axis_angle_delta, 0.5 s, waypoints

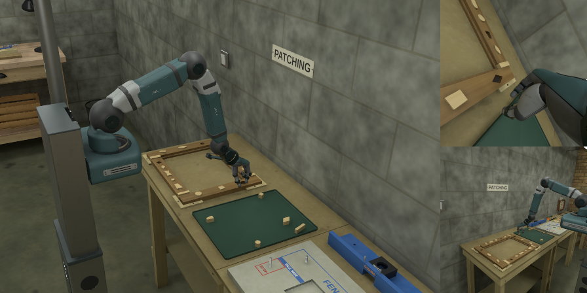R 602 17 66, 6 -20 -98, 96 29 0, 16, tips 15 25 125, 15 68 125, 7 44 74. Base. Camera -255 -1377 1073, 42 78 -46, 88 -47 0

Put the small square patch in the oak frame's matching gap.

position: 5.9 -5.5 -0.2; rotation: -0.82 -0.32 0.47 8.8; gripper: 1.6; thumb: 0.0 0.0 0.0; index: 0.0 0.0 0.1; middle: 0.0 0.0 0.0
base: 0.0 0.0 0.0
